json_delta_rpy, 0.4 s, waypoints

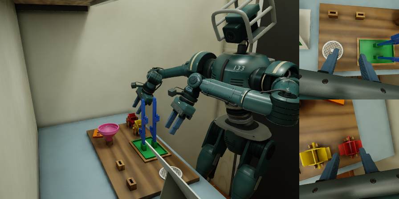R 405 -348 140, 29 -41 -86, -14 -91 39, 46. L 476 30 194, 46 -18 -87, -35 -94 1, 46. Base. Camera 995 648 588, -53 -78 -32, -83 56 0

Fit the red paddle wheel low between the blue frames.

{"right": {"position": {"x": 7.6, "y": -21.3, "z": -42.5}, "rotation": {"roll": 0.1, "pitch": 0.5, "yaw": 0.0}}, "left": {"position": {"x": 0.1, "y": 0.1, "z": -0.1}}, "base": {"forward": -0.1, "left": -0.1, "turn_left": 0.0}}
